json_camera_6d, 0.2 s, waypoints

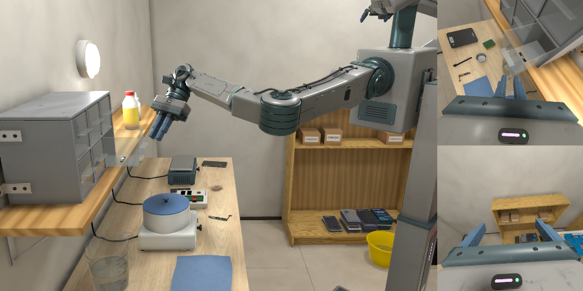R 793 -645 1854, 0 19 98, 100 -1 0, 110. L -185 -30 1078, -41 87 -28, -85 -26 46, 15. Camera 1590, 0 -95 -32
{"right": {"position": [0.793, -0.645, 1.854], "rotation": [-0.014, -0.981, 0.194, 1.000, -0.015, 0.000], "gripper": 0.110}, "left": {"position": [-0.185, -0.030, 1.078], "rotation": [-0.327, -0.426, -0.844, -0.850, -0.257, 0.459], "gripper": 0.015}}

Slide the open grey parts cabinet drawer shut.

{"right": {"position": [0.792, -0.645, 1.855], "rotation": [-0.014, -0.981, 0.194, 1.000, -0.014, 0.000], "gripper": 0.110}, "left": {"position": [-0.183, -0.023, 1.046], "rotation": [-0.275, -0.491, -0.827, -0.917, -0.124, 0.379], "gripper": 0.015}}
